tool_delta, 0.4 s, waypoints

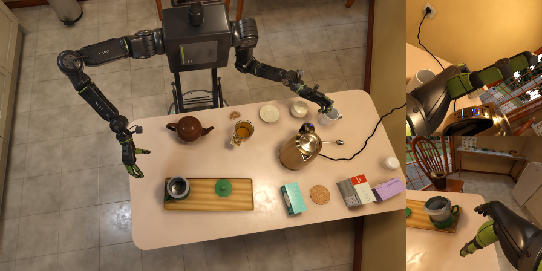R -278 1163 299, 47 87 -14, -21 -5 -98, 96, tips 15 -12 123, 21 106 124, 4 106 125, -13 107 122, -28 104 102. L 535 1086 520, 6 7 -100, -100 2 -6, 62, tips 123 -6 35, 23 -81 105, 4 -85 111, -13 -78 106, -32 -69 91. Base. Camera 1335, 0 94 35, 100 1 0

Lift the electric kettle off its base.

R499500501500500501500 L448496491503509498499t500502499i500500501m500500500r500500500l500500500 B500500500
